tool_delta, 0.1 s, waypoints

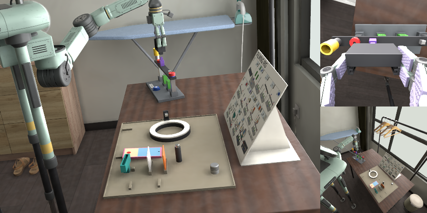R -59 484 2040, 0 100 -1, 23 -1 -97, 81. Base. Camera 1497, -4 38 93, 99 11 0

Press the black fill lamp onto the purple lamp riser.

R501499504501500500490 B500500500
